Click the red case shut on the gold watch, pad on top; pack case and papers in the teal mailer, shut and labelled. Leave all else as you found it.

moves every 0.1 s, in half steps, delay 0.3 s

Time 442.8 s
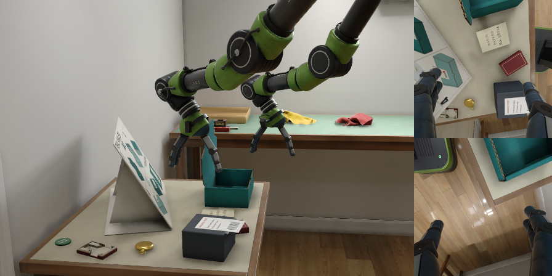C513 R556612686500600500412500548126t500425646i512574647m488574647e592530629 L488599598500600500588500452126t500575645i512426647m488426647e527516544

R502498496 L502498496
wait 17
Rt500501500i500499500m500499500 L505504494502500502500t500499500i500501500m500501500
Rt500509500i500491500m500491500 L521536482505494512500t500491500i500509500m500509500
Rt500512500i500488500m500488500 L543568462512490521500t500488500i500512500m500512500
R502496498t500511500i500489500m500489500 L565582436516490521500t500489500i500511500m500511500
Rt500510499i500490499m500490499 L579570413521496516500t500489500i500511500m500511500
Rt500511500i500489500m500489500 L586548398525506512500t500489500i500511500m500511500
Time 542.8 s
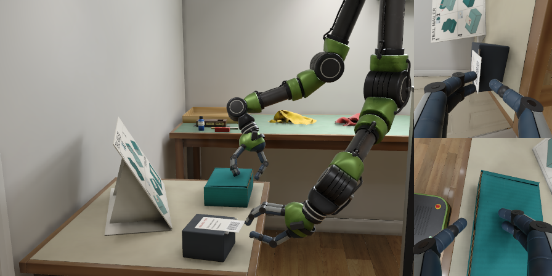C513 R531625655483582445402480501053t500465645i512533647m488537646e600538688 L525626544408526529525597493020t500519645i512482646m488482646e619545583

R503452536501520512500t500505500i500495500m500495500
R498458542496538498500t500505500i500495500m500495500
R490470545490556481500t500505500i500495500
R486482547486566471500t500505500i500495500m500496500
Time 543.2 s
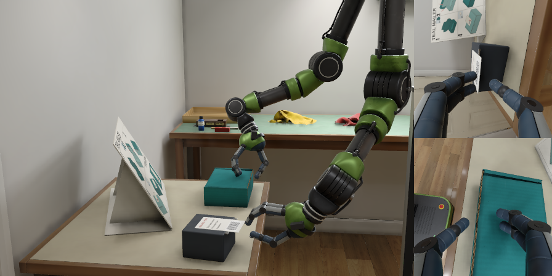C513 R531623656481582446402478502044t500469645i512529647m488533646e604540688 L525626544408526529525597493020t500519645i512482646m488482646e619545583

R482488548485572465500t500505500i500495500m500496500
R482490548483574463500t500505500i500495500m500496500
R482490548485576461500t500505500i500495500m500496500
R482490550485576461500t500505500i500495500m500496500
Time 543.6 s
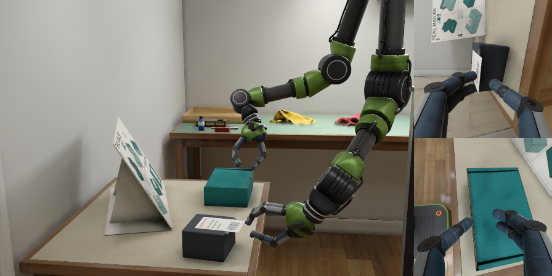C513 R530617663471581449405484528034t500475645i512523647m488528646e611541691 L525625544408526529525597493020t500519645i512482646m488482646e619545583

R482490550485576461500t500505500i500495500m500496500
R482490550483576461500t500505500i500495500m500496500
R480490550483576461500t500505500i500495500m500496500
R480490550483574461500t500505500i500495500m500496500
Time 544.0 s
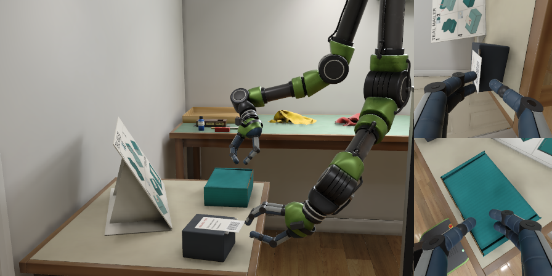C513 R526616672469584455425508566023t500481645i512518647m488524646e611541693 L525626544408526529525597493020t500519645i512482646m488482646e619545583

R480490550483574459500t500505500i500495500m500496500
R480488550483574459500t500505500i500495500m500496500
R480488550483574459500t500505500i500495500m500496500
R480488550483574459500t500505500i500495500m500496500
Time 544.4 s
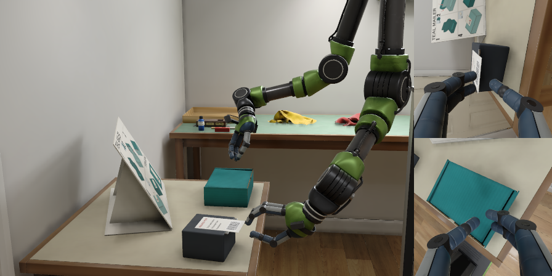C513 R523615681470587461469530590010t500488645i512511647m488519646e611541696 L525626544408526529525597493020t500519645i512482646m488482646e619545583

R480490550483574459500m500496500
R480490548483570461500m500496500
R487492533488552473500m500496500
Rm500496500
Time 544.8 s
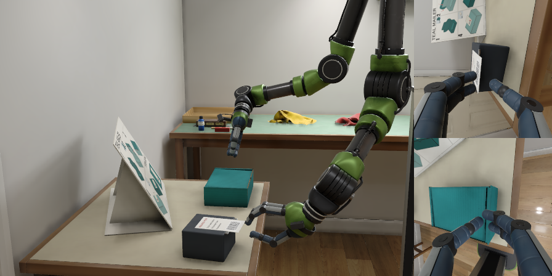C513 R520613688475589463510541591001t500493645i512506647m488515646e612542697 L525626544408526529525597493020t500519645i512482646m488482646e619545583

R501498506m500496500
Rm500496500
Rm500496500
Ri500498499m500500499
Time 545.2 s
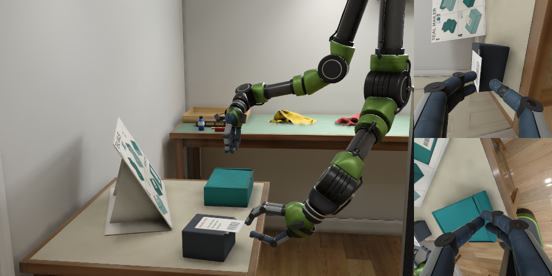C513 R517612694479590463545543578000t500494646i512505647m488510646e613542698 L525626544408526529525597493020t500519645i512482646m488482646e619545583

Rt500509496i500492497m500495498 L496498500
Rt500518490i500485493m500488494 L484498503
Rt500524485i500480489m500482491 L474498506
Rt500517490i500485492m500488494 L471498509
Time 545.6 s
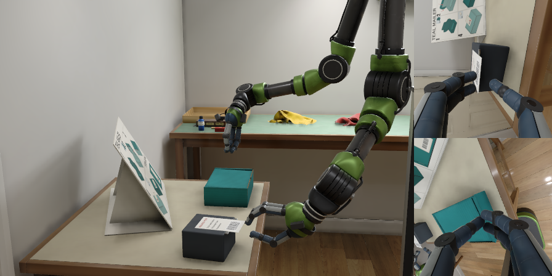C513 R517612695478591463546543578000t500495645i512504647m488506646e613542698 L525626544408526529525597493020t500519645i512482646m488482646e619545583

Rt500509495i500491495m500494497 L469498511
Rt500502499i500497499m500499500 L469498511
Rt500497501i500501500m500503501 L475498508
L484498505
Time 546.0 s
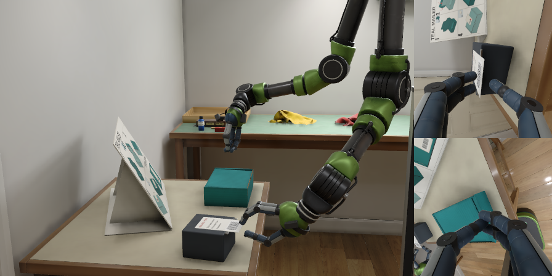C513 R517612695478591463546542578000t500500643i512502646m488504645e613542698 L520625545408526529525597493020t500519645i512482646m488482646e618545581

hold
hold
Lt500495500i500504500m500504500
hold
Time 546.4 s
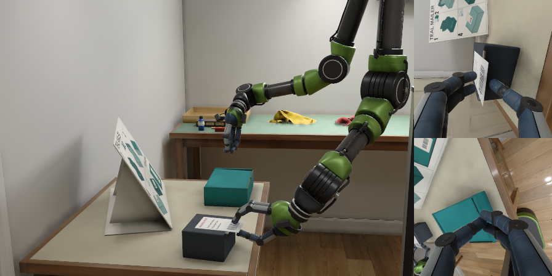C513 R517612695478591463546542578000t500497644i512504646m488506646e613542698 L517625547408526529525597493020t500519645i512482646m488482646e617545580

Lt500495500i500504500
Rt500499500 Lt500495500i500504500m500504500
Rm500499500 Lt500495500i500504500m500504500
Lt500495500i500504500
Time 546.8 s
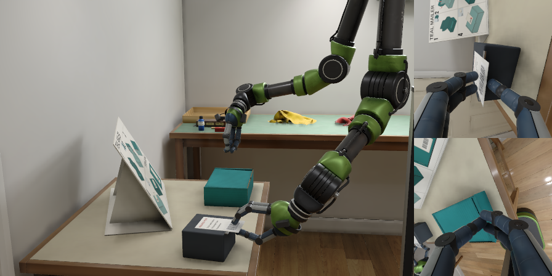C513 R517612695478591463546542578000t500497644i512504646m488507646e613542698 L517625547408526529525597493012t500515645i512485646m488485646e616545580

Lt500495500i500504500m500504500
Lt500495500i500504500m500504500
Li500504500m500504500
Li500502500m500504500
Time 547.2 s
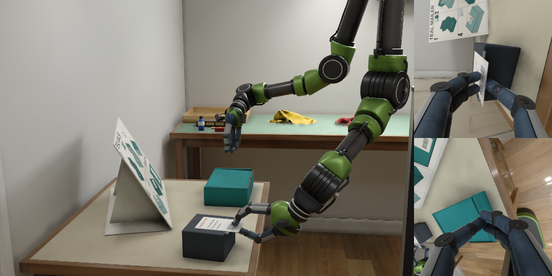C513 R517612695478591463546542578000t500496644i512504646m488506646e613542698 L517625547408526529525597493002t500509645i512489646m488489646e616545580

Lt500497498i500502499m500502499
Ri500501500 Lt500492496i500505498m500504498
Ri500501500 Lt500489494i500507496m500507496
Lt500490495
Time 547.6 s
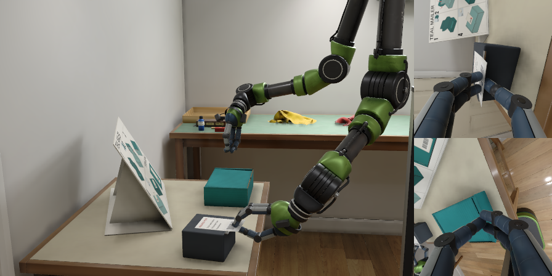C513 R517612695478591463546542578000t500496644i512504646m488506646e613542698 L517625547408526529525597493000t500507646i512491647m488492647e617545580

Li500508497m500508497
Ri500499500
hold
Li500508497
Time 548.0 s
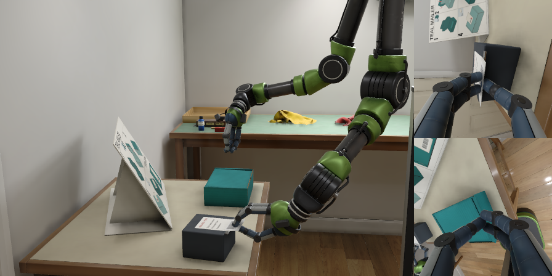C513 R517612695478591463546542578000t500496644i512504646m488506646e613542698 L517625547408526529525597493000t500505645i512492646m488491646e616545580

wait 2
R504498500 L504488500
R508498497i500501500 L506474499
L508456497
L508442497
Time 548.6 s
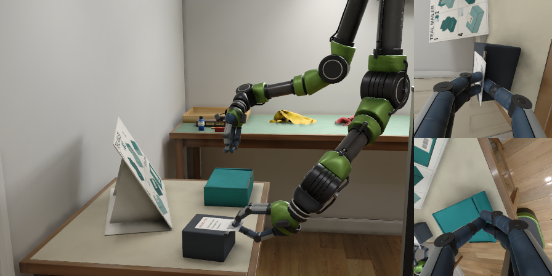C513 R517612695478591463546542578000t500496644i512504646m488506646e613542698 L517625547408526529525597493000t500505645i512492646m488492646e617545580

L506434498
L502432500
Ri500499500 L500432504
L497434516498500500500
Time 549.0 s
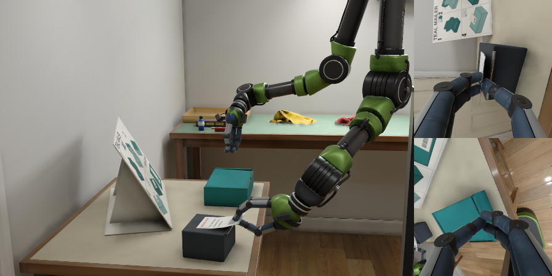C513 R518612694478591463546542578000t500496644i512504646m488506646e614542698 L517618546408526529525597493000t500505644i512492646m488492646e620545583

L488448553496498500500
L478464596496496498500
L475478631496494496500
L474484649498494496500
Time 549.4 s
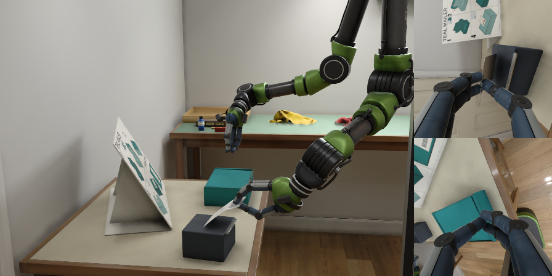C513 R518612694478591463546542578000t500496644i512504646m488506646e614542698 L517609547408527529525596492000t500505644i512492646m488492646e623545586

L479490654500496496500
L483496656500498496500
L491500657500498496500
L497502657500500496500
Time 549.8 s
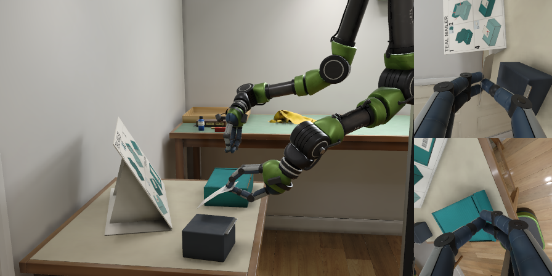C513 R518612694478591463546542578000t500496644i512504646m488506646e614542698 L513604568408530524528595491000t500505644i512492646m488492646e636543587

L507500658t500492497
L515500657
L523500659502504502500
L531502658502504504500
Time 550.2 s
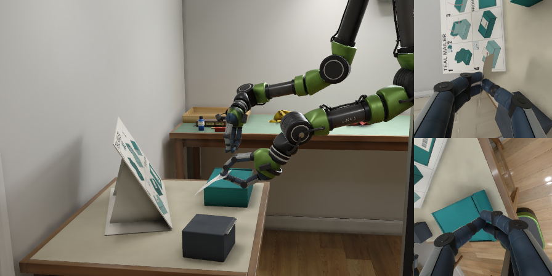C513 R518612694478591463546542578000t500496644i512504646m488506646e614542698 L511604594408533523531595491000t500505644i512492646m488492646e638542578

L537506655
L543508653504502504500
L545512653504500506500
L547516653504496506500
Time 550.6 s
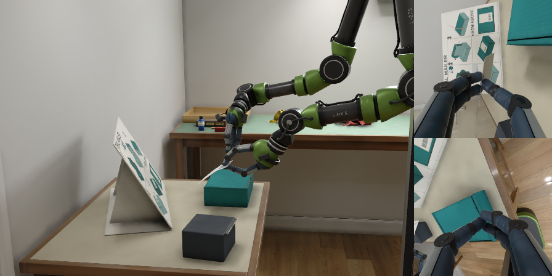C513 R518612694478591463546542578000t500496644i512504646m488506646e614542698 L514604619408532524530595491000t500505645i512492646m488492646e633543571

L547518655502492506500
L547518647502488506500
L533512606
L521506556i500508496m500508496
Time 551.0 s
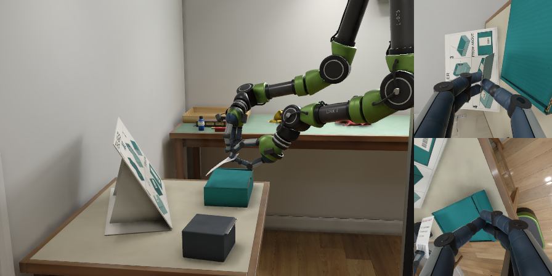C513 R518612694478591463546542578000t500496644i512504646m488506646e614542698 L522607644407528523528596493000t500505645i512492646m488492646e622545574

L509500517500498500500
L504498502
hold
hold
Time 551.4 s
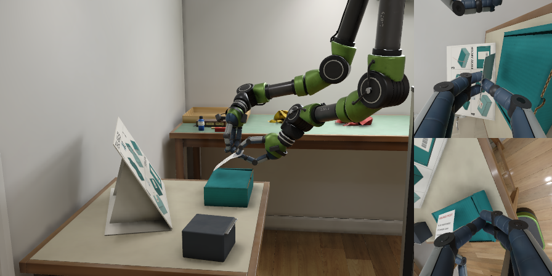C513 R518612695478591463546543578000t500496644i512504646m488506646e614542698 L526609660405526518525597495000t500505645i512492646m488492646e616545582

hold
hold
L500500498
hold
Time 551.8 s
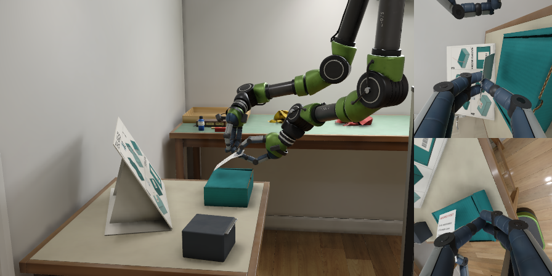C513 R518612694478591463546543578000t500496644i512504646m488506646e614542698 L527608661405526518526597495000t500505645i512492646m488492646e615545582

hold
L502500498
hold
hold
Ri500500499
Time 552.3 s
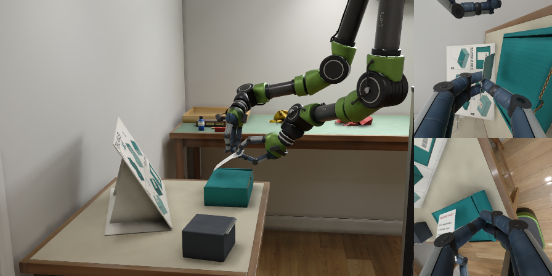C513 R518612695478590463546543578000t500496644i512504646m488506646e614542698 L526609661405526518526597495000t500505645i512492646m488492646e615545582

L502506500
L502520500500500496500
R496504482 L504532500499500492500
R488510453 L506536499499500488500
R477518424 L508536497499500484500
R474520406502500500500 L510534497496500482500
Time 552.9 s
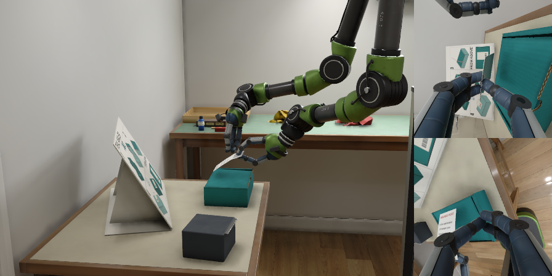C513 R518612695478590463546543578000t500496644i512504646m488506646e614542698 L527610661405527518526596495000t500505645i512492646m488492646e615545583

R471522400 L510532495496500478500
R471522398 L508530497496500474500
R474524406 L506524498496500476500
R479526419
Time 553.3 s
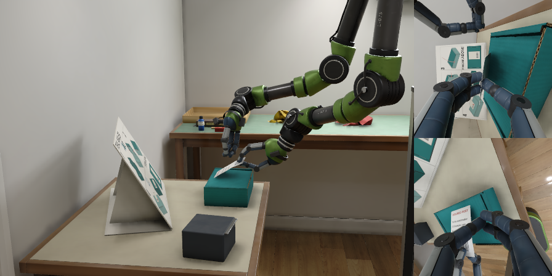C513 R514615683479591464546542578000t500496644i512504646m488506646e612542695 L528617661408535517535594493000t500505645i512492646m488492646e613545585

R487530439
R493532460
R496536476 Lt500496498i500504498m500504498
R499538484 Lt500499500i500501500m500501500
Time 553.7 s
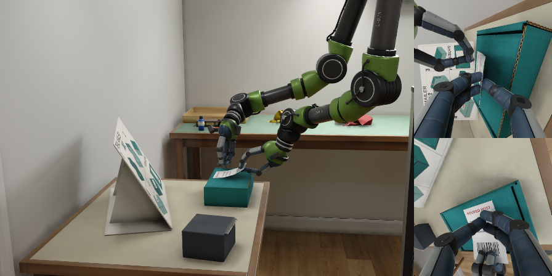C513 R510619670479591464546541578000t500496644i512504646m488506646e608541692 L528621660413546517545589492000t500505645i512492646m488492646e612545586

R499532488 Lt500502500i500499500m500499500
Ri500501501 L502500500t500503500i500497500m500497500
L504500500t500504500i500496500m500496500
Lt500508499i500494500m500494500
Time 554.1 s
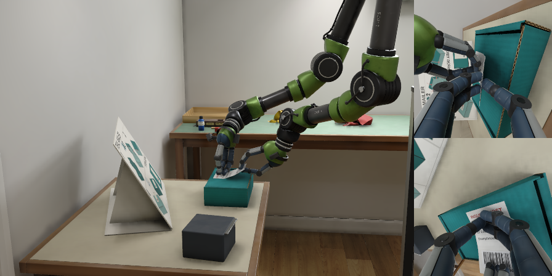C513 R508625664478591464546542578000t500495644i512502645m488504644e603539691 L529621660413547516546589492000t500505645i512491646m488491646e612545587

Rt500505497i500500501m500501501 Lt500508499i500496500m500497500
Rt500515492i500493498m500494498 L504498500t500507499m500498500
Rt500523486i500486493m500487494
L506498498
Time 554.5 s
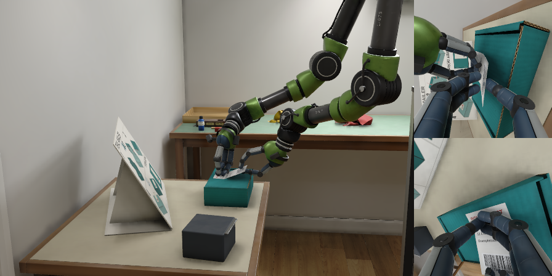C513 R508625664478591464546542578000t500494644i512501644m488502643e602539691 L529621660413546516546589491006t500511646i512488646m488488646e612545587

Rt500522487 L508498497
Rt500521488i500487493
L508500497t500499500
Ri500486493 L508500497t500498500
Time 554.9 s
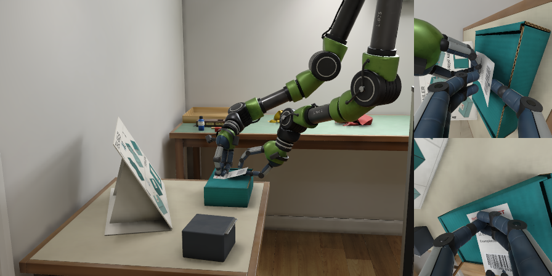C513 R507626663478591464546542578000t500498642i512499643m488501643e602539691 L529621661413546516546589492015t500518645i512486646m488486646e612545587

L508500497
L508498497t500498500
L508498497t500497500
hold
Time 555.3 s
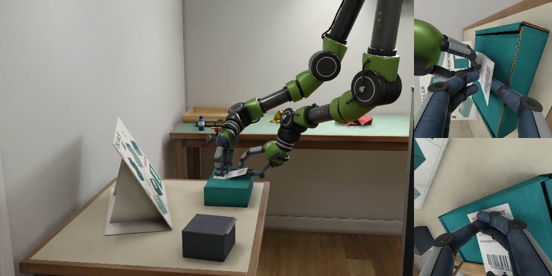C513 R507625663478590464546543578000t500498642i512499643m488501643e602539691 L529621660413546516546589492015t500518646i512486646m488486646e612545586

L508500497
Lt500498499
L508498497
L508498497
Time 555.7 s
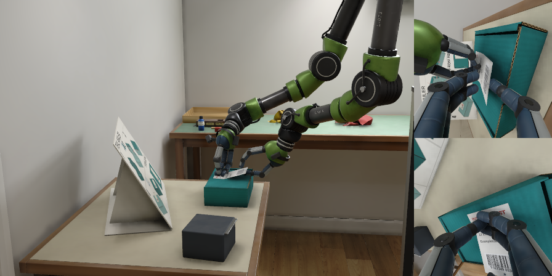C513 R507625663477590464546543578000t500498642i512499643m488501643e602539691 L530621660413546517546589492013t500516646i512486646m488486646e613545586

hold
L508500497
L510498497
Lt500498498
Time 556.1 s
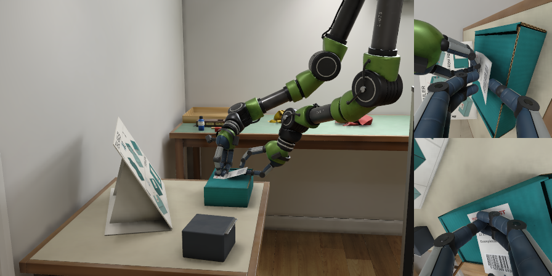C513 R507625663478590464546543578000t500498642i512499643m488501643e602539691 L530621660413546517546589492013t500516646i512486646m488486646e613545586

hold
L510500497
hold
L510500497
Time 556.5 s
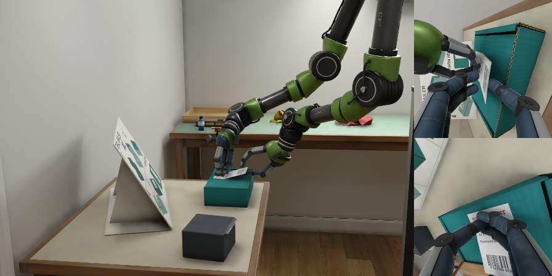C513 R508625663478590464546543578000t500498642i512499643m488501643e602539691 L530621660413546517545589492013t500516645i512486646m488486646e613545585

L510498497
L510498497
Lt500498499
L510500497
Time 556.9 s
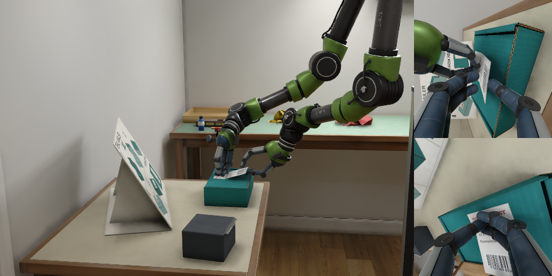C513 R508625663478590464546543578000t500498642i512499643m488501643e602539691 L531621660413546517545589492012t500516645i512486646m488486646e613545585

L510500497
L510500497
L510498497t500499500
L508498497t500501501
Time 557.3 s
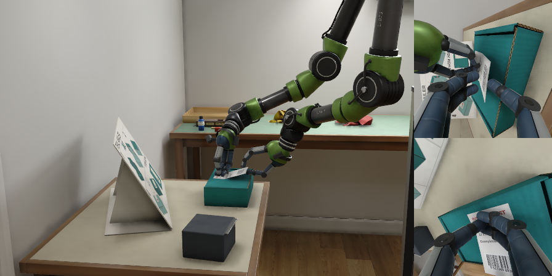C513 R508625663478590464546543578000t500498642i512499643m488501643e602539691 L531621660413546516545589492012t500515645i512486646m488486646e613545585

L506498498
L508498497
L508498499
L508498499
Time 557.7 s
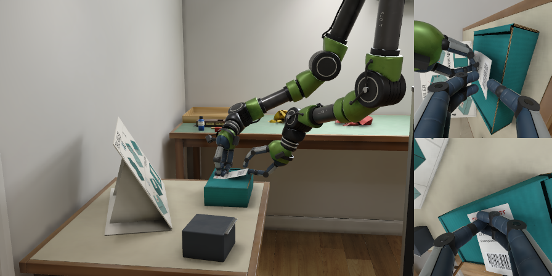C513 R508625663477590464546543578000t500498642i512499643m488501643e602539691 L533620660413547516546589491012t500515645i512486646m488486646e614545584

L508498497
L508498497
L508498497
hold
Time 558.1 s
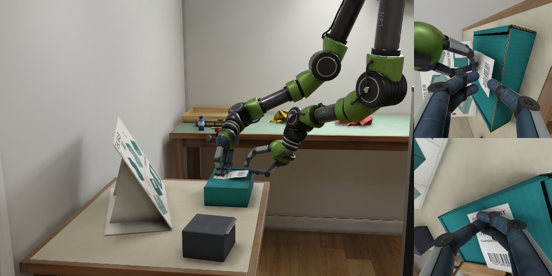C513 R508625663477590464546543578000t500498642i512499643m488501643e602539691 L534620659413546516546589492012t500515645i512486646m488486646e615545583

hold
hold
R514512497 L518488494
R522510496 L533474483
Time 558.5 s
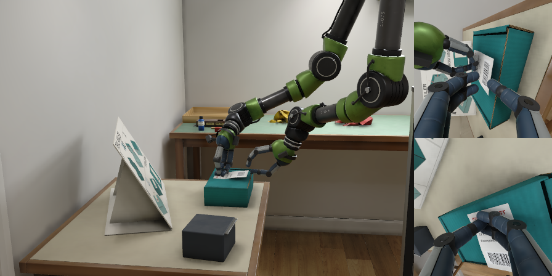C513 R508625663477590464546543578000t500498642i512499643m488501643e602539691 L535620659413546516546589491012t500515645i512486646m488486646e615545582

R532510493 L536464449500500496500
R540510493 L525460414499500492500t500505500i500495500m500495500
R544510492 L505458387497500488500t500513500i500487500m500487500
R544510492t500521488 L488458377497500486500t500513500i500487500m500487500
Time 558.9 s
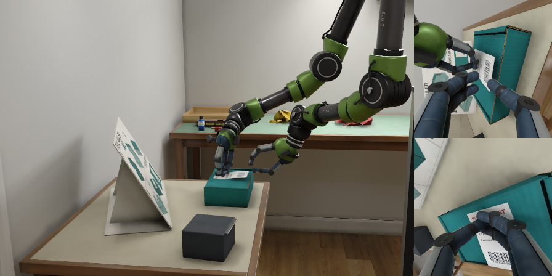C513 R509625663477590464546543578000t500498642i512499644m488501643e604540691 L539617657413547516546588491012t500515645i512486646m488486646e618545578

R544510492 L469458376497500484500
R542510492 L458460377496500482500
R542510492 L452460378496500480500
R542510492 L454462385496498480500
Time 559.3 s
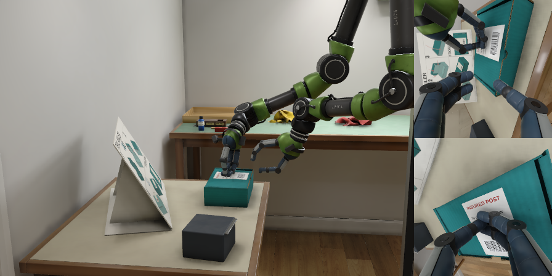C513 R514625662478591464546542578000t500498642i512499644m488500643e611542690 L538610637418554516553584490037t500528646i512474646m488474646e628543566

R542508492 L467472416497498486500
R542508492m500488493
R542508492 L495494484
R540508495 L500498496
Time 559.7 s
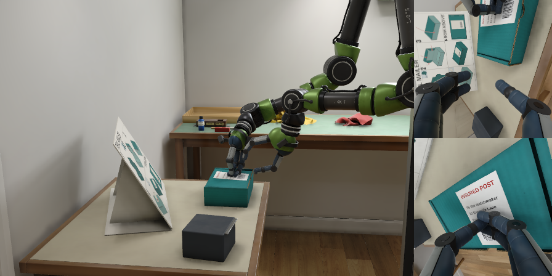C513 R520626661478591464546542578000t500498642i512499644m488501644e617543690 L530604619424563515562577489039t500529646i512472646m488472646e635543569

R530508495500500498500
R520506496
R509506485
R504506476
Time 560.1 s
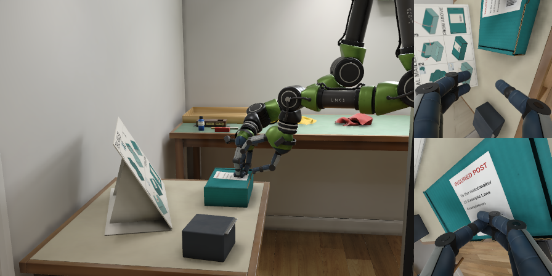C513 R525626660478591464546542578000t500499642i512499644m488501644e622544689 L530604617425564515563577488039t500529646i512472646m488472646e635543569

R501506466i500485492
R497508464
R488506473
R479506486
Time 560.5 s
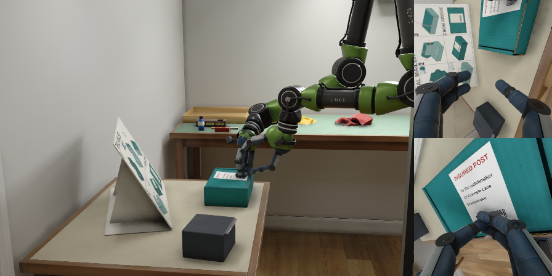C513 R525626658478591464546542578000t500500642i512499644m488502644e623544689 L530604617425564514563577488039t500529646i512472646m488472646e635543569

R470506497
R464506503
R460506505
R460506507
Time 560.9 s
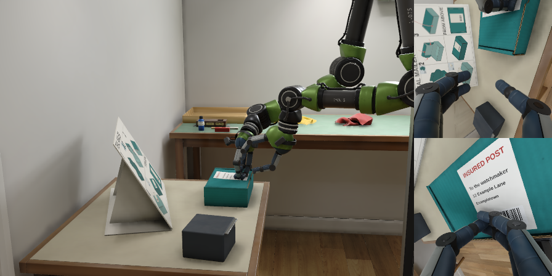C513 R522626654478591464546542578000t500500642i512499644m488502644e619544688 L530604617424564514563577488039t500529646i512472646m488472646e635543569

R460506507
R463506509
R463506509
R461506509
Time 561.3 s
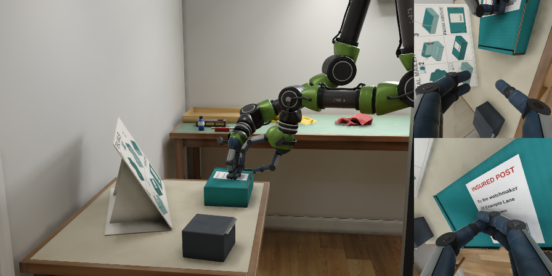C513 R517626655478591464546542578000t500500642i512499644m488502644e614542689 L530604617424564514563577488039t500529646i512472646m488472646e635543569

R461506509
R463506511
R469506515
R478508520
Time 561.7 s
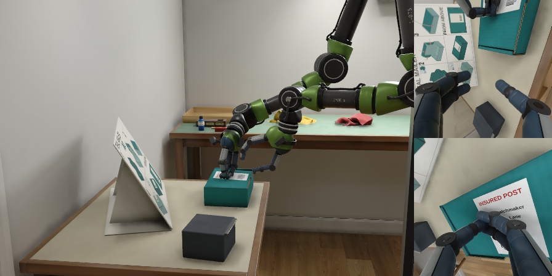C513 R510625656478591464546542578000t500500642i512499644m488502644e605540689 L530604617424564514563577488039t500529646i512472646m488472646e635543569

R490508527
R499508534
R507508540
R510508543
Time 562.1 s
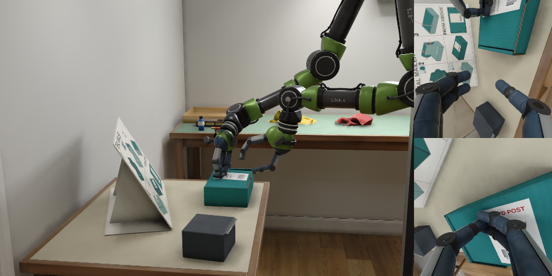C513 R506625658478591464546542578000t500500642i512499644m488502644e600538690 L530604617424564514563577488039t500529646i512472646m488472646e635543569

R512508543
R514508543
R517508537
R522508528
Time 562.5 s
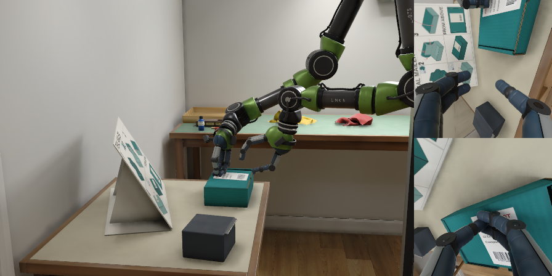C513 R505625664478590464546543578000t500499642i512499644m488502644e599538691 L530604617425564514563577488039t500529646i512472646m488472646e635543569

R531508515
R539508505
R544508498
R546508494
